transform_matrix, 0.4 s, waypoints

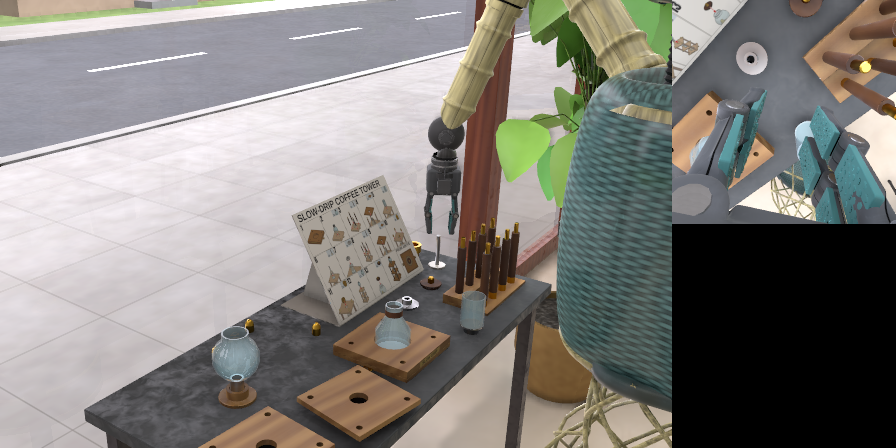R 580 -325 243, 0 1 -100, -89 -46 0, 42. Base. Camera -118 1305 919, 49 -79 -36, -85 -53 1
matrix: 0.462 -0.887 -0.002 0.580 -0.887 -0.462 0.008 -0.325 -0.008 -0.002 -1.000 0.243; gripper: 0.042
base: 0.000 0.000 0.000

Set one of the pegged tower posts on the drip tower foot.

matrix: 0.198 -0.980 -0.009 0.555 -0.980 -0.198 0.000 -0.401 -0.002 0.009 -1.000 0.246
